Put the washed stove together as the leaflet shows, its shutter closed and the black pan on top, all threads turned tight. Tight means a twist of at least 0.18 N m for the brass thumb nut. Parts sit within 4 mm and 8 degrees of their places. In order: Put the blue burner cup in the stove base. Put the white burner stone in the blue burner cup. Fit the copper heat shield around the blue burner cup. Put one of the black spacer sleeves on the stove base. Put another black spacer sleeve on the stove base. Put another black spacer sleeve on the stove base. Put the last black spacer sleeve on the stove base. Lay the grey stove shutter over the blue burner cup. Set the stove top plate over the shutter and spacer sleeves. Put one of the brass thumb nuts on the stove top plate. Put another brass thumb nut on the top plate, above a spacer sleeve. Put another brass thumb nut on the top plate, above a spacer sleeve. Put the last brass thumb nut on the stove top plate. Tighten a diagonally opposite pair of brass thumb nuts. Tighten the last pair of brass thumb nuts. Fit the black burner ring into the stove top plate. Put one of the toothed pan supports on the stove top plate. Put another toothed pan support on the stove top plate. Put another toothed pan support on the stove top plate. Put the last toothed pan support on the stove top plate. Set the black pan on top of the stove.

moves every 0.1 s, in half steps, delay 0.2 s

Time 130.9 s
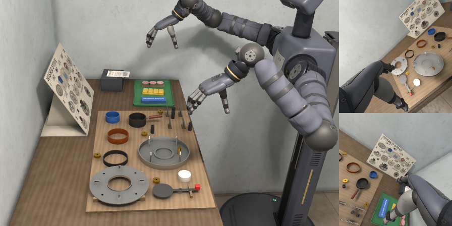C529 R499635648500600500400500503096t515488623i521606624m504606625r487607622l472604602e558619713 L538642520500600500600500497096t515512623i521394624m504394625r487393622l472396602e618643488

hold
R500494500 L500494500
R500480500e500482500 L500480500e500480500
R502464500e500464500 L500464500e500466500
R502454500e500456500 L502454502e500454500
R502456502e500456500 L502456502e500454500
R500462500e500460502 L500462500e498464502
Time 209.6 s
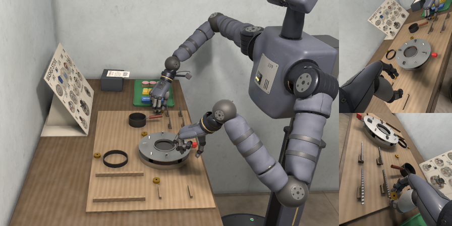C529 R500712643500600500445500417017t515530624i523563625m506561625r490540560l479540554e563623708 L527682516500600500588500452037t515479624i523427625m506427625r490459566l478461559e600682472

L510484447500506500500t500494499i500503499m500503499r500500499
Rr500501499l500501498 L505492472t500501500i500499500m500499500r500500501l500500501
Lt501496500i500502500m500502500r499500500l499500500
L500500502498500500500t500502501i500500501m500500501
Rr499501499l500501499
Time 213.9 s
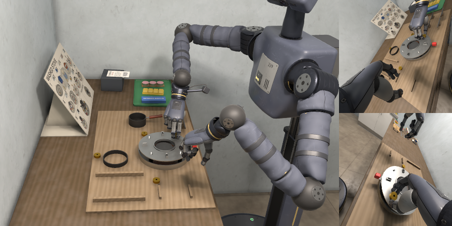C529 R517700574498600499481499402021t514528624i524565625m506564626r490543556l478542550e523628675 L530677501500600500585500448035t515478625i524428625m506428625r490460566l479461559e608676463

R422478474500520500500t501495500i500505501m500507500r500500503l501497503
R401492467500524498500i500505501r500499504l500499504
R393502464500526498500m500503500r500499503l501499503
R391510464500528500500t500499500r500497504l501500505
R391514464500528500500i500501500r500498504e476506443
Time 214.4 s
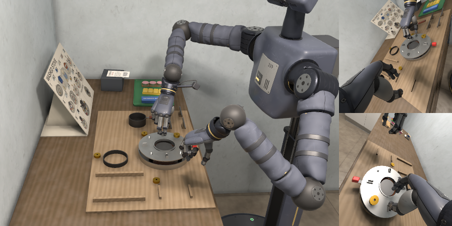C529 R502693569499600500468499405033t515523624i524570625m506571625r490542559l478539553e519624669 L530677501500600500585500448035t515478625i524428625m506428625r490460566l479461559e608676463

R393516464500528500500r500498503l500500504
R391518464500526502500r500500502
R391522466500526502500r500500502
R393524466500528500500e487520418
R399524467500526500500r500501501e491520413
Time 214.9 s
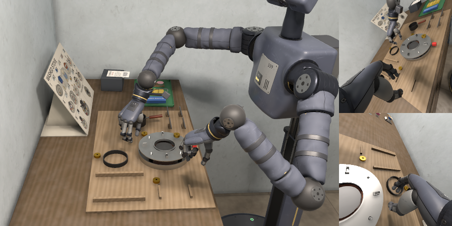C529 R472697560500600500445500417035t515522624i524572626m506572626r490539564l478539559e513627652 L530677501500600500585500448035t515478625i524428625m506428625r490460566l479461559e607676463

R407522470500524502500e496524409
R424518476500520502500e501522418
R448514482500514502500
R473508493
hold
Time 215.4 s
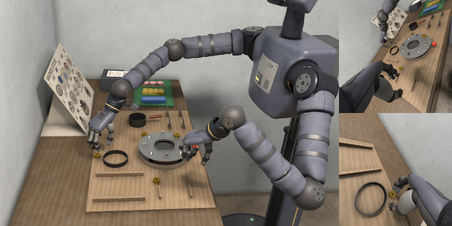C529 R445703551501600500427501432035t515522624i524572626m506572626r490540566l478539559e511633628 L530677501500600500585500448035t515478625i524428625m506428625r490460566l479461559e608676463

hold
hold
R500516500
R500532500t500504500i500495500m500495500
R500538500t500505500
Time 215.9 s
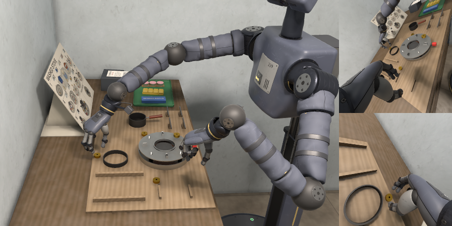C529 R442704550500600500425500434035t515522624i524572626m506572626r490540566l478539559e511635624 L530677501500600500585500447035t515478625i524428625m506428625r490460566l479461559e608676463

R500532500i500494500m500494500
R500518500t500504500i500494500m500494500
R500506500t500504500i500494500m500494500
Rt500504500i500494500m500494500
Rt500501499i500498499m500499499
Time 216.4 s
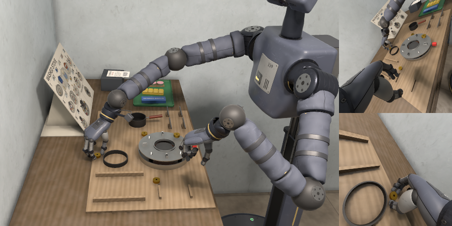C529 R442712550500600500425500434023t515527624i524565626m506565626r490540566l478539559e513640621 L530677501500600500585500448035t515478625i524428625m506428625r490460566l479461559e608676463

Rt501508498i499497499m500497498r500500499l501500499
Rt501515496i499495498m500494497r500500497l501500497
Rt502519495i499492498m500492497
Rt501517495i499492497r500500497l501500497
R502498500t501517495i498491497m499491496r500500497
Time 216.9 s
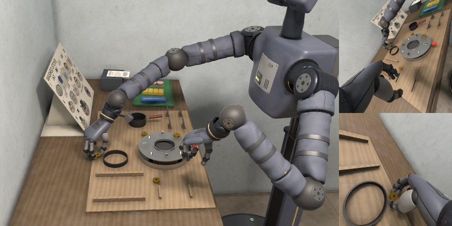C529 R442712550500600500425500434019t515529624i524562625m506562625r490540565l479539558e513640621 L530677501500600500585500448035t515478625i524428625m506428625r490460566l479461559e608676463

R506480501l500500498
R514458499r500500497l500500498
R543446495500498500500t502514496i499493498m500492497l500500498
R575444490500494500500t501512497i499494499m500494498r500501497l500501498e490448559
R598450490500492500500m500493498l500501498e492450557
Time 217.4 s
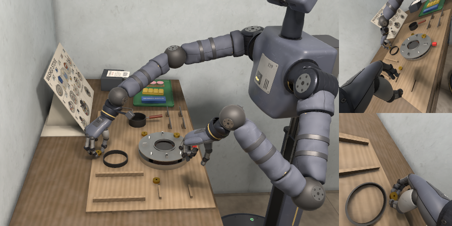C529 R443708550500600500425500434017t515529624i523561625m506562625r490540560l479539554e512637625 L530677501500600500585500448035t515478625i524428625m506428625r490460566l479461559e608676463

R610460488500492498500t501514496i499492498m500492497e497462548
R616470486500492498500t501516495i499491497m500491497r500501499l500501499e500474538
R616478486500492498500t501517495l500501499e501484526
R612488486500492498500m500491496l500501499e502494518
R602496487500492498500t502517495r499501499e501502508
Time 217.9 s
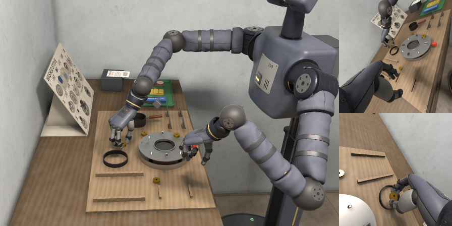C529 R470695547499600500430500429017t515529624i524561626m506562626r490541557l478541552e510626639 L530677501500600500585500448035t515478625i524428625m506428625r490460566l479461559e608676463

R574510490500494498500e500508498
R543520495500496500500e500512496
R518514498
hold
R500500500500500498500
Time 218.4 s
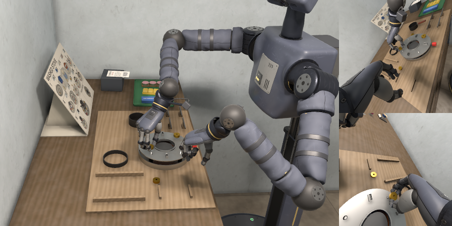C529 R493696544500600500434500425017t515529624i524561626m507562625r490542556l478542551e510627641 L530677501500600500585500448035t515478625i524428625m506428625r490460566l479461559e608676463

hold
hold
R500502498498500500500
R498504498
R498506500
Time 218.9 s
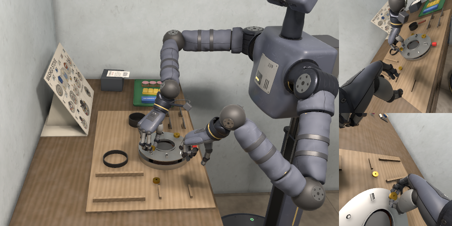C529 R493697544500600500434500425017t515529624i524561626m507562625r490542556l478542551e510627641 L530677501500600500585500448035t515478625i524428625m506428625r490460566l479461559e608676463

R500508500
R500510500
R500510500
R500510500
R500508500
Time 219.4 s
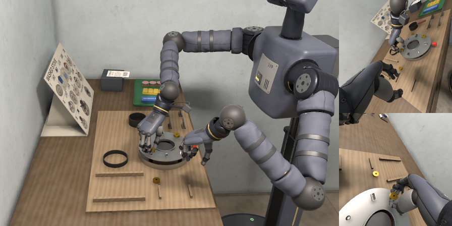C529 R493699543500600499434500425017t515529624i524561626m507562625r490542556l478542551e511628641 L530677501500600500585500448035t515478625i524428625m506428625r490460566l479461559e608676463

R502504500
R502502500
hold
hold
Rt501509498i499496499m499496499 L485514508500496500500
R500500500t500499500i500499500m500499500 L468528517500490500500
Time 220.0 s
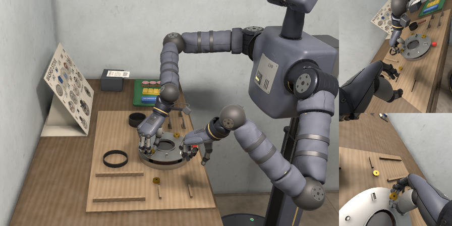C529 R493700543500600499434499425017t515529624i524560625m507562625r490542556l478542551e511630640 L530677501500600500585500448035t515478625i524428625m506428625r490460566l479461559e608676463

R500500500t500498500i500501500m500501500 L451542525500486500500
R500498500t500498500i500503500m501503500 L438552532500482500500
R500482502500498502500t500497500i500504500m500504500 L430560535500480502500
R499462510498492502500t500501500i500500499m500500499 L426564538500478502500
R494456538500472500500t500494500i500508500m500507500r500499502l500499502 L428562539500478502500
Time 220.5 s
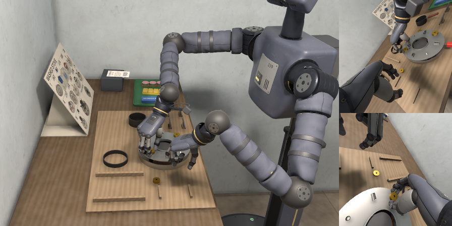C529 R493700543500600499434500425023t515526624i524563626m507565626r490542556l478542551e511629640 L518688507501600500591499458035t515478625i524428625m506428625r490460566l479461559e602680469

R489462565502452500500t500496500r500499504l500499503e509442565 L434554535500480502500
R486478573500446500500l501498506e513444564 L453540525500486502500e483512526
R485490567500450500500r500499506l501499504 L470524515500490502500e487510529
R485496561500452500500l500500503 L481516508500492500500
R487502561500450500500r500499504l500500502 L489510505
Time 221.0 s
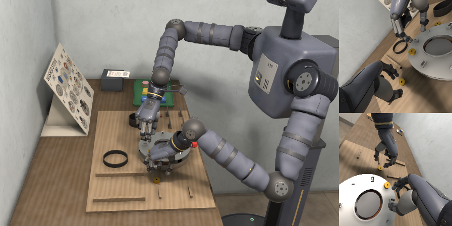C529 R491691557500600499464499407035t514522624i524571626m507572626r490541560l478540556e513618653 L501702516500600500597500474035t515478625i524428625m506428625r490460566l479461559e592686481

R487508565502450500500r500500502e519554544
R486514571502446500500r500500502l501500501e518564534
R485520581500438500500l501500501
R485526585500434500500
R486538579500436500500l500499501
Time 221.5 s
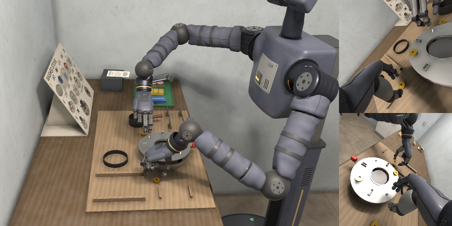C529 R487693576500600500513500401036t514521624i524572626m507572626r490540566l478540558e518626666 L499704517500600500597500477035t515478625i524428625m506428625r490460566l479461559e591687485

R487544563500448500500
R492540537502468500500
R496528516502484500500
R500514504
hold
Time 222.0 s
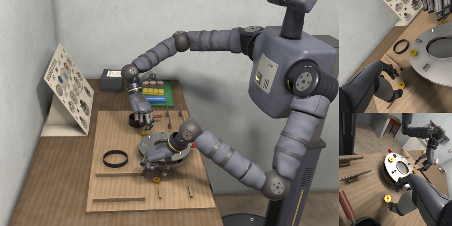C529 R484703592501600499555499416036t514521624i524572626m507572626r490540566l478539560e519635666 L499704517500600500597500476035t515478625i524428625m506428625r490460566l479461559e591687485

hold
L500516500
L500534500t500495500i500504500m500505500
L502538500t500494500i500505500
L502532500t500494500i500505500m500506500
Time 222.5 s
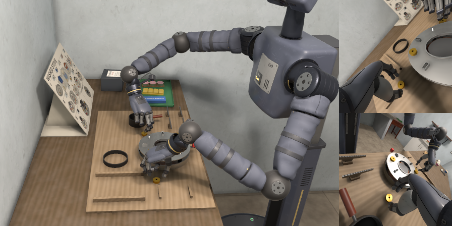C529 R484704593501600500556500417036t514521624i524572626m507572626r490540566l478539560e519636665 L499706517500600500597500477035t515478625i524428625m506428625r490460566l479461559e591687485

L500518500t500495500i500505500m500505500
L500506500t500495500i500505500m500506500
Lt500500499i500505500m500503500
Lt500498499i500501500
Lt501490498i499502499m500503498r500500499
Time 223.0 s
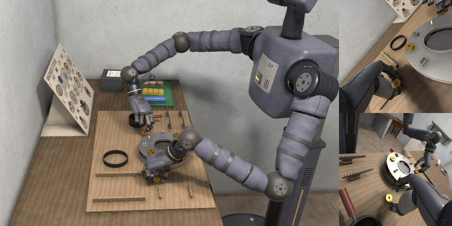C529 R484704593500600500556500417036t514521624i524572626m507572626r490540566l478539560e519636665 L499712517500600500597500476020t515471625i524436626m506436626r490460566l479461559e594689486

Lt502483496i499505498m500506497r501500497l500500497
Lt502481494i499508497m499508496
Lr500500497l501500497
L500496500t501483495i499509498m500509497r500500497l501499498
L504478502500498500500t501484495r500500497l501499498
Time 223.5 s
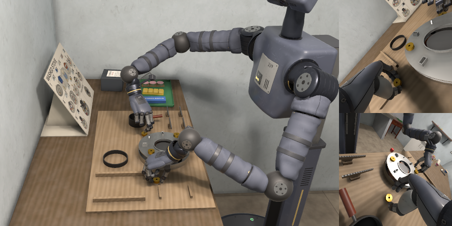C529 R484704592500600500556500417036t514521624i524572626m507572626r490540566l478539560e519636665 L499712517500600500597500476017t515469624i524436625m506437625r490460563l479461557e594689486

L507458511500492500500i498509497r500500497l500500498
L522444535500476500500i498509497r500500497l500500498
L540438559498458500500
R502500502 L552444578498444500500r500499498l500499498
L559456589500436500500e473514567
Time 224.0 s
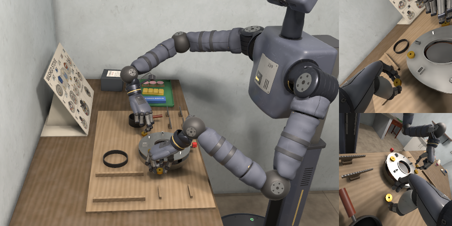C529 R484704592500600500556500417036t514521624i524572626m507572626r490540566l478539560e519636665 L503702522500600500599500490017t515469624i524436625m507437625r490460559l479460553e592689488

L561472591500434498500e462502552
L556486582500438500500r499499499l500499499e472506573
L542504559500456500500e501518585
Re498492500 L526518537500474498500e521520567
L512514517r500498499e516510536
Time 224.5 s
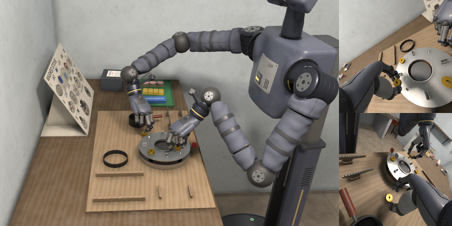C529 R484704593500600500556500417036t514521624i524572626m507572626r490540566l478539560e519636665 L518694544499600501589501545017t515469624i524436625m507437625r490459557l478458551e586693506

hold
L500502498
hold
hold
L502498500500498500500
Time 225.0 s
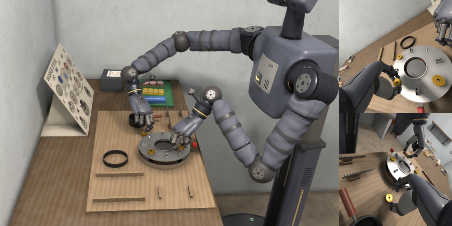C529 R484704592500600500556500417036t514521624i524572626m507572626r490540566l478539560e519635665 L521696547500600501586500552017t515469624i524436625m507437625r490457556l478458551e589695515

R500508500 L502500500498498502500
R500524500 L500504500
R500534500t501505500i499493500m499494500 L500506498498500502500
R500536500 L500508500498500502500
R502526498t500505500i500493500m500494500 L500508500
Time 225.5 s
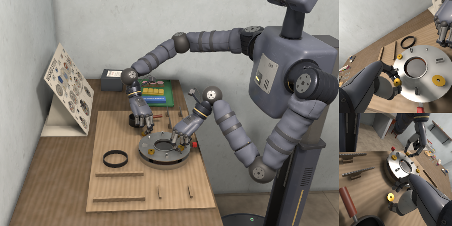C529 R484708593501600500556500417035t514522624i524571626m507572626r490540566l478539560e519636665 L521697547499600499585501552017t515469624i524436625m507437625r490457556l478458551e590696515

Rt500504500i500493499m500494499 L500510500
R500502500t500504500i500493500m500494500 L500510500
Rt500500499i500498500m500494500 L500510500
Rt500501500i500498500m500499500 L500508500
Rt501509498i499495498m500498498r500500499l501500499
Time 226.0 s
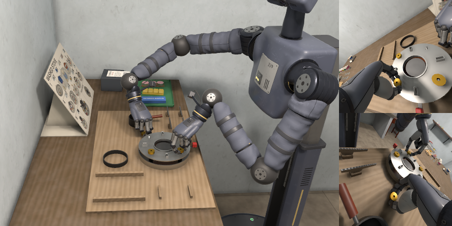C529 R484712592500600500556500417020t515527625i524562626m506562626r490540566l478539560e519639664 L521699547498600499585502552017t515469624i524436625m507437625r490457556l478458551e591696514

R500502502t501516496i499493497m500496497r500500497l501500497
Rt502520494i498490496m500493496
Rr500500497l501500497
R500490498500498500500t502518495i498490497r500500497
R500470496500496500500t502512497i499493498m499496499r500500497l501501498
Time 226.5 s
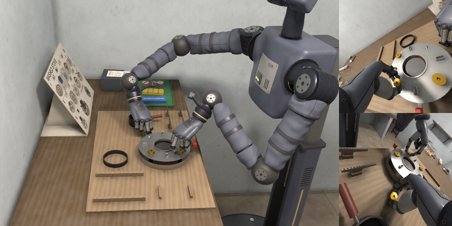C529 R484712593500600500556500417018t515528624i524561625m507561624r490540563l479539557e519639664 L521700547498600499585502552017t515469624i524436625m507437625r490457556l478458551e592696514

R504448484500482500500r500500497l500500498
R510436467500460500500r500501497l500500498e476470459
R513440449500442500500t502513497i498492498m500495498l500500498e469470432
R512452443500432500500t502514497r500501498l500501498
R514466441500430500500i498491497r500501498
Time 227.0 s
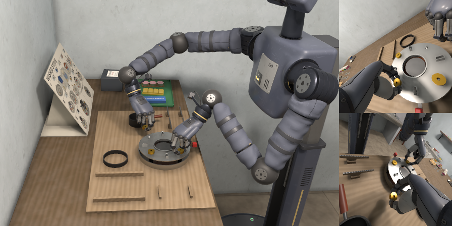C529 R486700588500600500573500431018t515528624i524561626m506561625r490540559l479539553e517635660 L521700547498600498585502552017t515469624i524436625m507437625r490457556l478458551e592696514

R514478441500430500500t501515496i499490497m500494498l500501499
R513496451502438500500t501512496i499492497m500495498r500501499l500501499
R510514465502456500500l500501499e496500425
R506518481500476500500r499501499l500501499
R501510494500492500500t502512497r499501499
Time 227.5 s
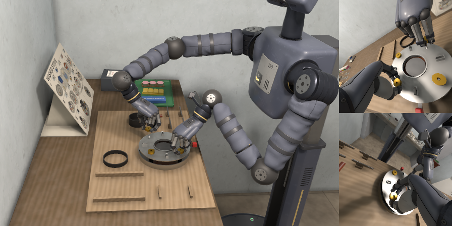C529 R489695573500600500599500487018t515528624i524561626m506561625r490542557l478541551e511632634 L521700547498600499585502552017t515469624i524436625m507437625r490457556l478458551e592697514

hold
R500500500
hold
hold
R502502500
R502506500
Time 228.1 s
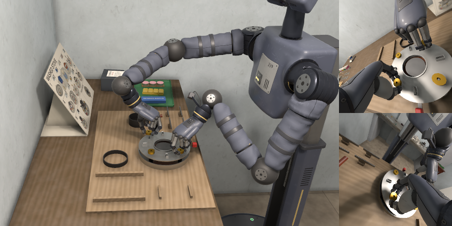C529 R490697571500600500600500494018t515528624i524561625m506561625r490542556l478542551e511633628 L521700547498600499585502552017t515469624i524436625m507437625r490457556l478458551e592696514

R502508500
R500508500
R500510500
R500510500
R500510500
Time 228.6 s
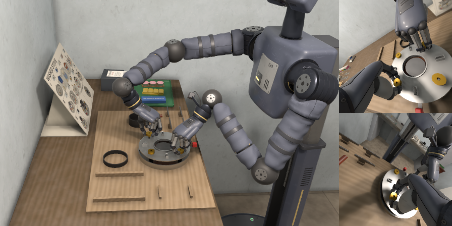C529 R490698571500600500600500493018t515528624i524561625m506561625r490542556l478542551e511633628 L521700547498600499585502552017t515469624i524436625m507437625r490457556l478458551e592696514

R500508500
hold
Rt501513497r500501500
Rt501514496i498491497
hold
R500502500500524500500t501507498i499496499m500498499 L500502500500526500500t500492498i499505499m499505498
R500502502500570500500t501500500i501500500m500499500r500499500e501506566 L500502500500572498500t500501500i500501500m500501500
